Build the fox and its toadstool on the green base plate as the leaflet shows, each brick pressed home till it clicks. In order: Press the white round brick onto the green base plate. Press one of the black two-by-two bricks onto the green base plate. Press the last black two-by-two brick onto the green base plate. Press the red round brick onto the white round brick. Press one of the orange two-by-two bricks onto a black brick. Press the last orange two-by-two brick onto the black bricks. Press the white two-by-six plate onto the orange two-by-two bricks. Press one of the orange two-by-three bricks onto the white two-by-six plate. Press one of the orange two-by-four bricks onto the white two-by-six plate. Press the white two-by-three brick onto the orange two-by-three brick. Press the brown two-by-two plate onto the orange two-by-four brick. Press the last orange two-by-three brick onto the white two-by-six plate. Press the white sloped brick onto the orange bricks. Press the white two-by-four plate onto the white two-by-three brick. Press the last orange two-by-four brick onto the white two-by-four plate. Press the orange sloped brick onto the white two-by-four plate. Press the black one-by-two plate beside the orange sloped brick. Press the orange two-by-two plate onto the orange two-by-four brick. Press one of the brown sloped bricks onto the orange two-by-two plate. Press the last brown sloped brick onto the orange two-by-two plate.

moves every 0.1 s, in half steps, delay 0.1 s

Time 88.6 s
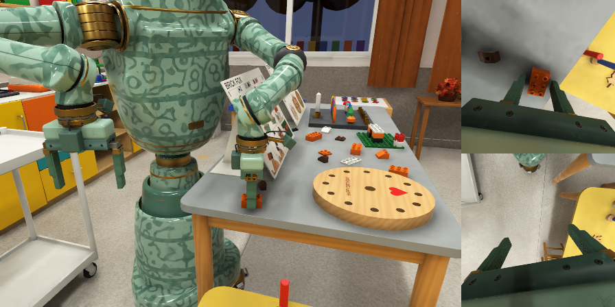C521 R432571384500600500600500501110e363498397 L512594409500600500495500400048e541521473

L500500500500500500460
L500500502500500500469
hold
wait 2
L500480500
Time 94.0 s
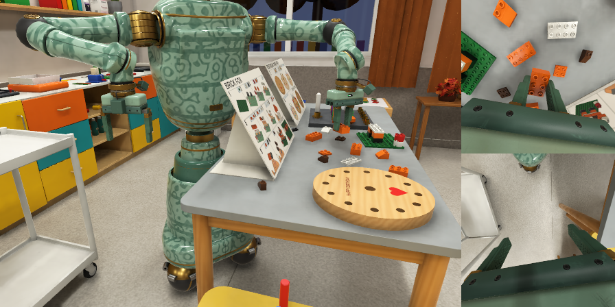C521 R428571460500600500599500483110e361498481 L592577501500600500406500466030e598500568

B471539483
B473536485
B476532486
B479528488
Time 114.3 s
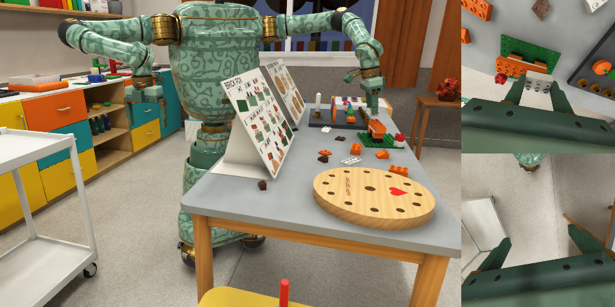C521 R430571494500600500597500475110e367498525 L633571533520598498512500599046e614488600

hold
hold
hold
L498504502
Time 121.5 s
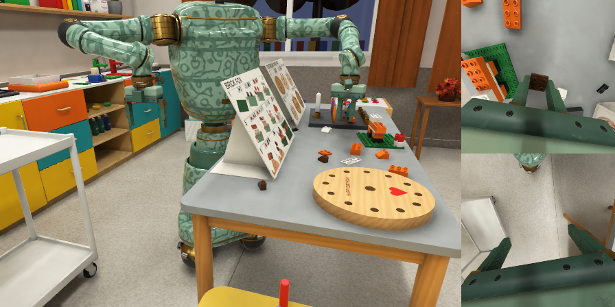C521 R430571495500600500597500475110e367498525 L605577530500600499417501556031e614495597

L578464475500464500500
L584476472500462500500
L582484474500464498500
L569500478500468498500
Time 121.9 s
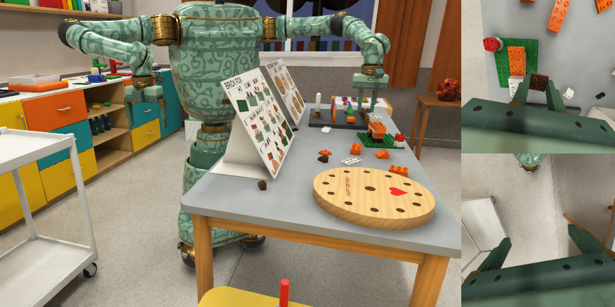C521 R430571494500600500597500475110e367498525 L621568525499600500406499534031e612492594

L554514483498476498500
L532518491498486498500
L513514498
L500508500
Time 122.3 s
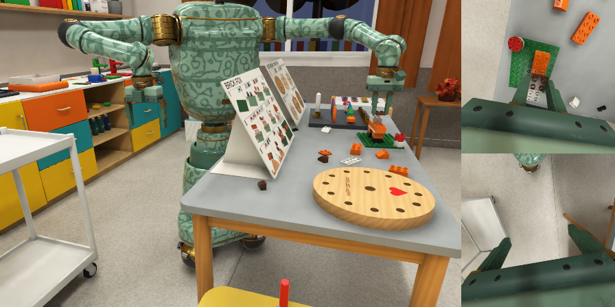C521 R430571494500600500597500475110e367498525 L633569522499600500401499516031e610495588

hold
hold
hold
L500506500
L498514498
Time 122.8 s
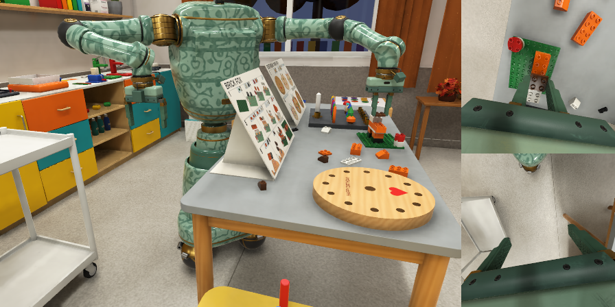C521 R430571494500600500597500475110e367498525 L633570522500600500401500516031e610496588

L498518498
L500518500
L502516502
L500514502
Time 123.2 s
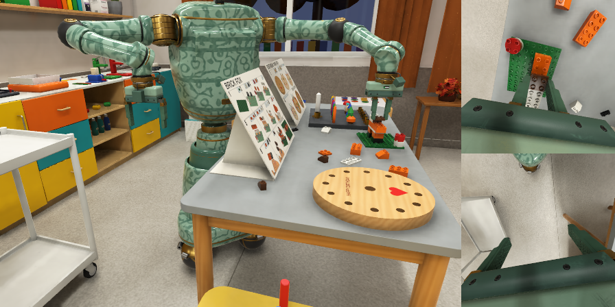C521 R430571494500600500597500475110e367498525 L633574521500600500401500516031e609498587

L500510502
L500508502
L500508502
L500510502
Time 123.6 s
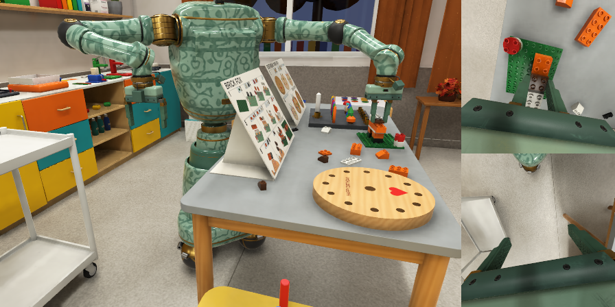C521 R430571494500600500597500475110e367498525 L633577522500600500401500516031e609499586

L500514500
L500520500
L500520500
L500514502
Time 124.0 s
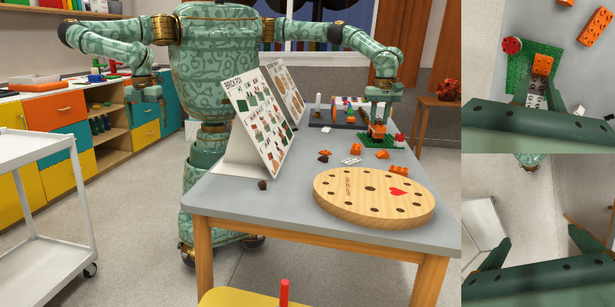C521 R430571495500600500597500475110e367498525 L633578522500600500401500516031e608501586

L500508502
L500502502
hold
hold
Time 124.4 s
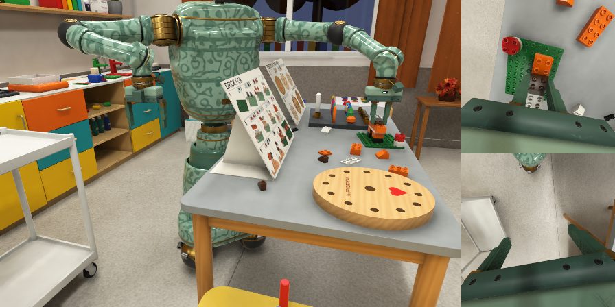C521 R430571495500600500597500475110e367498525 L633578522500600500401500516031e609501586

L500502500500500500510
hold
hold
hold
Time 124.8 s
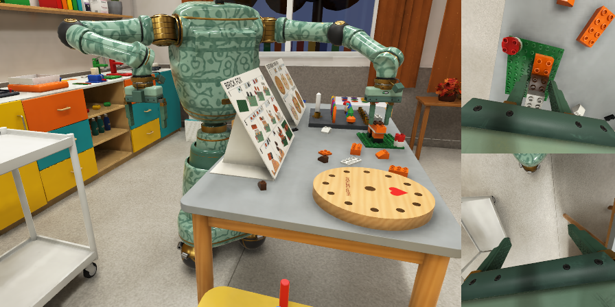C521 R430571494500600500597500475110e367498525 L633579522500600500401500516041e609501586

hold
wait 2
L500480502
L500462502500498500500
L503452507500482500500
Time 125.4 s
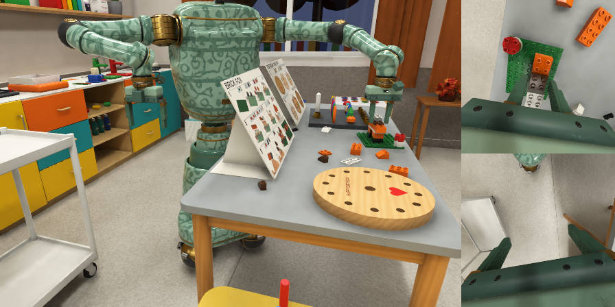C521 R430571494500600500597500475110e367498525 L633576522500600499401500516041e609500587

L506456511502464500500
L510466514500450500500
L509480516500444500500
L511488518500440500500
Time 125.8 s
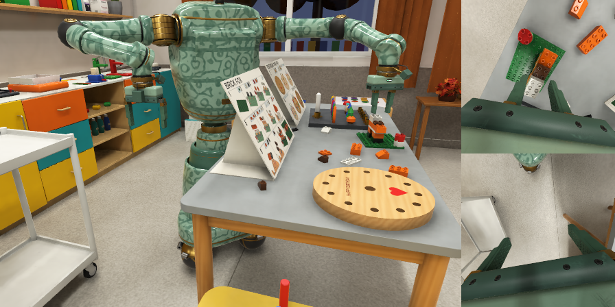C521 R430571494500600500597500475110e367498525 L634568524500600500400500492041e611495590

L511492518502442500500
L509492516500448500500
L508494514500458500500
L505498509500474500500
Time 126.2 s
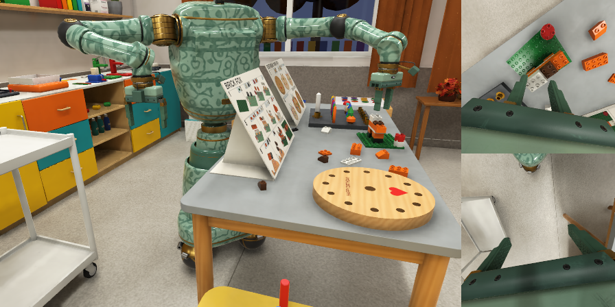C521 R430571494500600500597500475110e367498525 L636566527500600500414500448041e612494593

L501498504500488500500
L500498502500496500500
L500498502500498500500
hold
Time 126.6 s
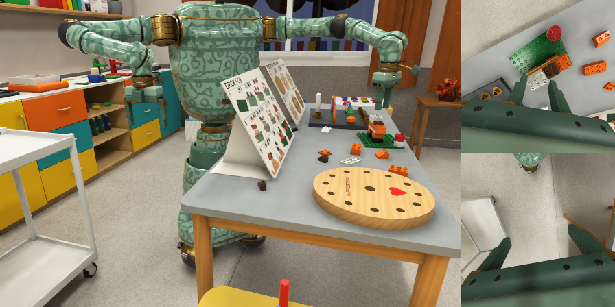C521 R430571494500600500597500475110e367498525 L637566528500600500419500441041e613494594

hold
L500500500
B501499500
B503496500
B506493501
B509491502
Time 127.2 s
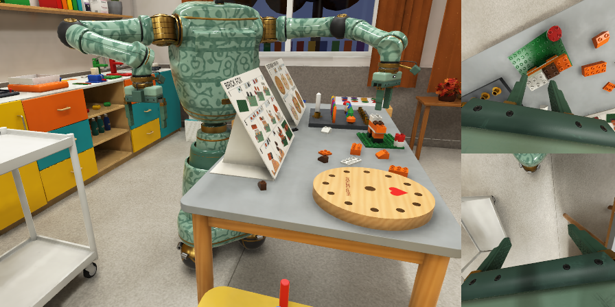C521 R430571494500600500597500475110e366498524 L637566528500600500420500440041e612494594

B511489502
B513486502
B515483502
B517481503
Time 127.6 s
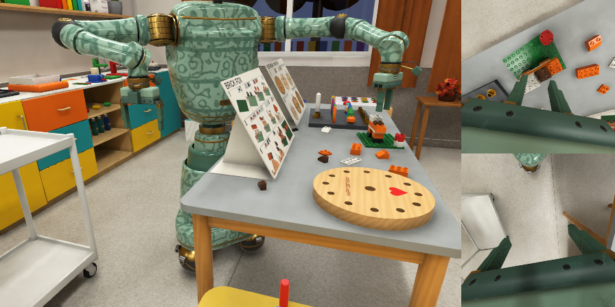C521 R429571487500600500597500476110e365498517 L635566522500600500420500440041e610494588

B519479503
B521478504
B523476504
B524474504
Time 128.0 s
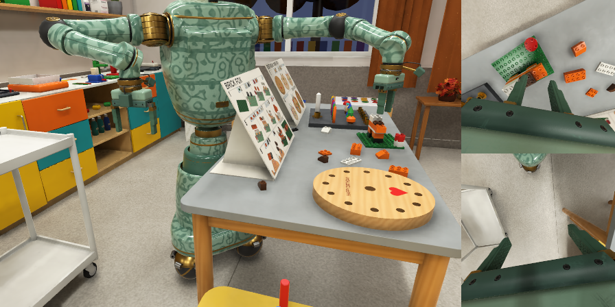C521 R426571475500600500597500477110e362498505 L632566512500600500421500439041e607494578

B525472504
B526472504
B527471505
B528470505
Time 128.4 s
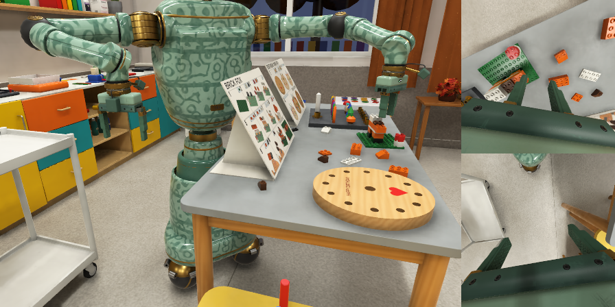C521 R422571460500600500598500478110e358498489 L628566499500600500421500438041e602494565

B528470505
B528470504
B528470505
B528470505
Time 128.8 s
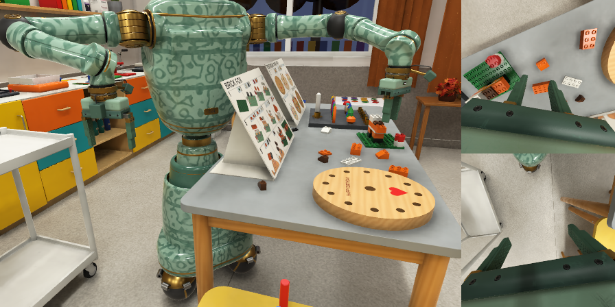C521 R419571442500600500598500479110e354498470 L624566485500600500422500437041e597494550

B527470504
B526471504
B525473504
B525474504
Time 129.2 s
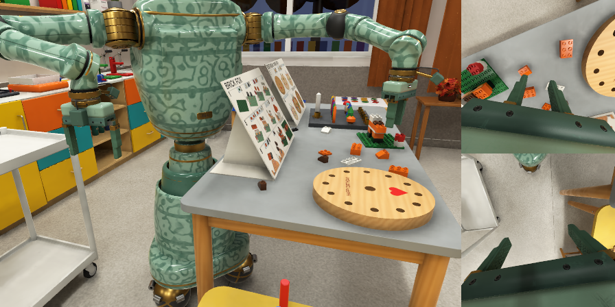C521 R415571425500600500598500481110e350498452 L620566470500600500423500436041e592494535

B523476504
B521477504
B519479503
B518481503
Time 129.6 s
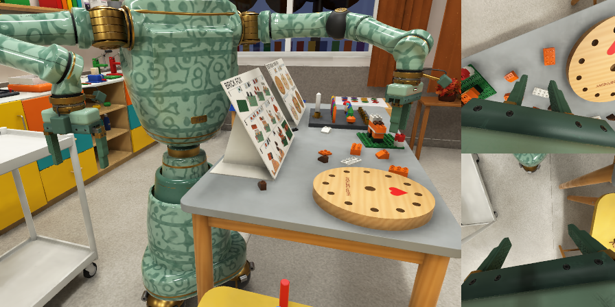C521 R413571411500600500598500482110e348498437 L617566458500600500424500435041e588494523

B516483503
B513486502
B511489502
B508491502
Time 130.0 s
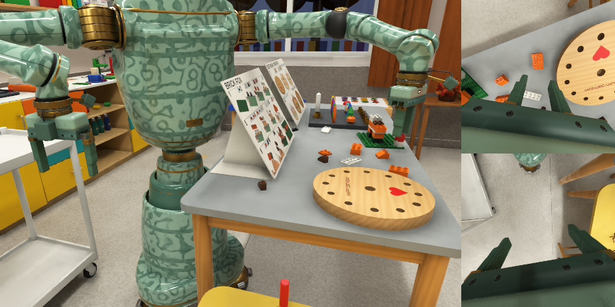C521 R411571401500600500598500483110e346498427 L615566450500600500424500435041e586494514

B506493501
B504496500
hold
hold
